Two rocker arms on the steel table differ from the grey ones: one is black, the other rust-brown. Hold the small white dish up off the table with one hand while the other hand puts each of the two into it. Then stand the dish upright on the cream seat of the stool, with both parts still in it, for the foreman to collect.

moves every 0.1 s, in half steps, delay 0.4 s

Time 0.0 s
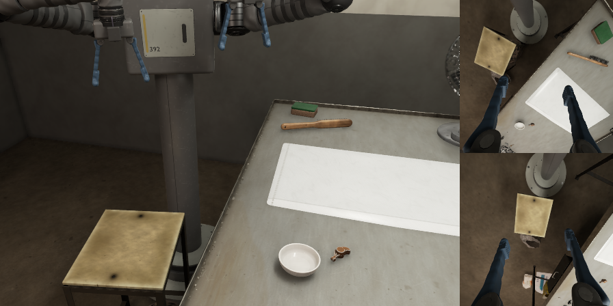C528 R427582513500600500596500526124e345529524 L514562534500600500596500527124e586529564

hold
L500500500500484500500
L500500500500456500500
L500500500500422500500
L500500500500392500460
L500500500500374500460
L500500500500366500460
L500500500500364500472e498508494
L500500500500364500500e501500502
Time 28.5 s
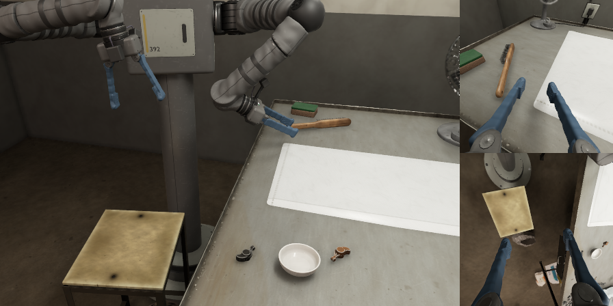C528 R445591490525597494596475485118e351546517 L555630534586550507501511401050e556535532

R539526449507538475500 L481488362506544515540
R536524452508538477500 L481486362506546515540
R535524455510538476500 L481486364506546515528
R532522460512536476500 L482490366504546513500
R531524462514536475500 L482492366501546512500
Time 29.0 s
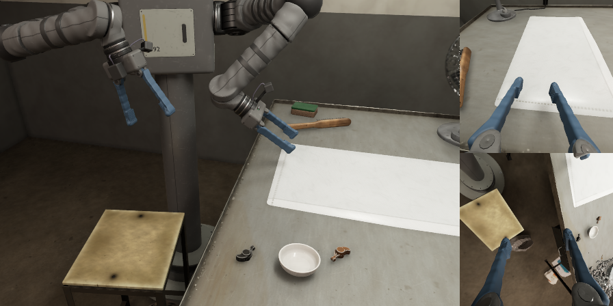C528 R454596477539592489581461457118e355558516 L551627504578561485469516406088e556528534

R527522465514536477500 L483496370497548511500
R526522467514536477500 L484500373495548510500
R523522471516534477500 L486502379492548509500
R521520471516534475500 L486504381492546507500
R521520471516534477500 L488506385489546505500
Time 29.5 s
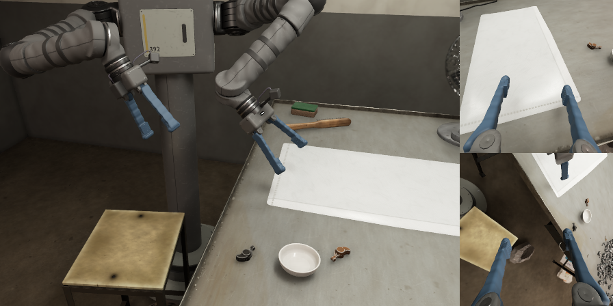C528 R462602468551585485558453433118e358569516 L547625474563569464439516423118e560529536

R523520471516534477500 L490508386489546505500e520538505
R523520471518534476500 L491510390487548506500e518540505
R521522473518534476500 L489510391485548506500
R521522471516536477500 L488512393485546504500
R521522471516536477500 L490514395485546504500
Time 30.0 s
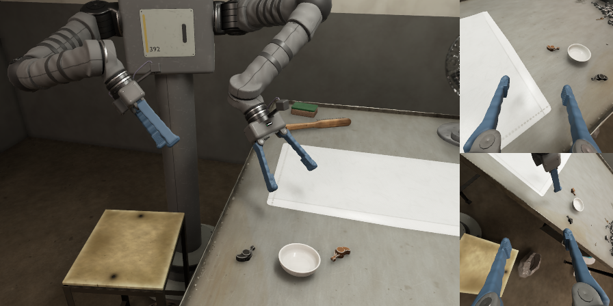C528 R467606461560577480530455416118e360579518 L543625448543569442415509448118e564536537

R523520472516534475500 L491514396482546503500
R521520471516534475500 L491514398483546505500
R521522471516534477500 L492516400482544503500
R521522471518534476500e528552519 L493516402482542503500
R521522471518534476500 L491518413485538504500
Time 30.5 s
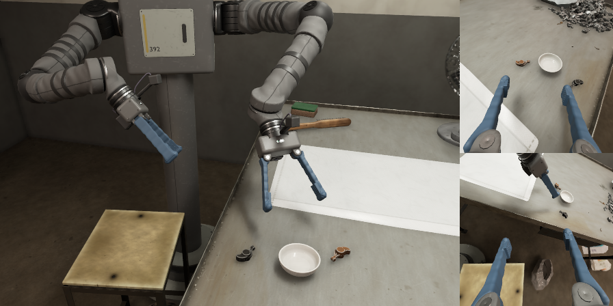C528 R471611455567569473499465406118e363589521 L541627424518563425402503479118e565546536

R521520471516534477500 L493514427487534504500
R518520470516536477500 L495506445488526503500
R519520472516534477500 L497498461492518500500
R517520474515530479500 L498498478
R517516479511526482500
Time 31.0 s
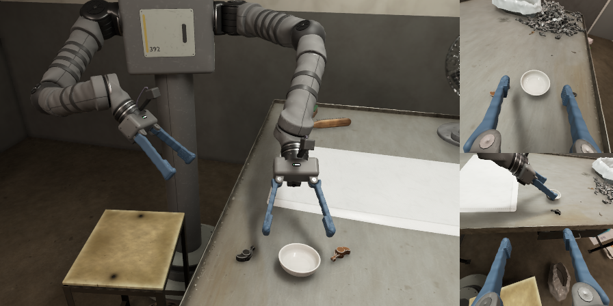C528 R476615449571560464470480407118e369600524 L539630403491554416401500510118e555556529

R510512485509520487500
R507508490506514492500
hold
hold
hold
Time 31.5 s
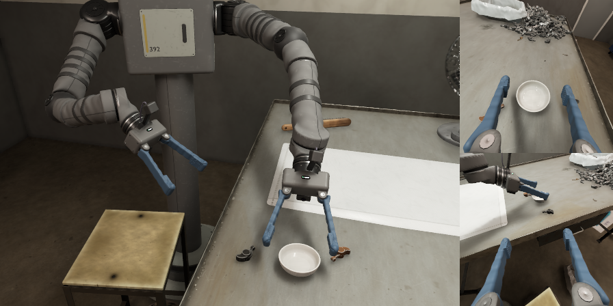C528 R480619443571554455448497415118e376607528 L538630396482550416402500521118e546558525

L500504500496500501500
L499510496492500502500
L496520493488502503500
L499524490484500503500
L505536490486500502500
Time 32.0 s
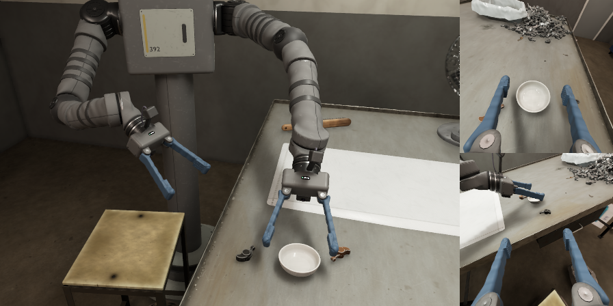C528 R480620442570553452444500417118e377608529 L538630396482550415402500520118e547558525

L510542493488498503500
L507540494
L501532496
hold
hold
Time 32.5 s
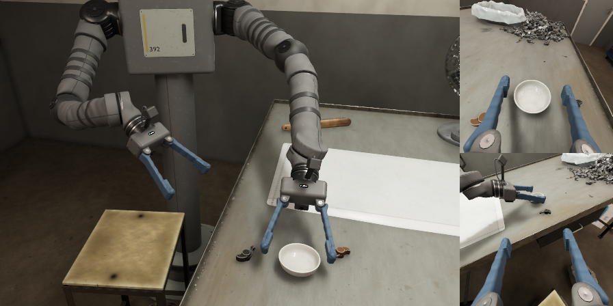C528 R481620442570553452444500417118e377608529 L539635395482543411402500521118e547572527

L499502498
L499500498499500498460
L498500499499500498460
L500500500500500500460
hold
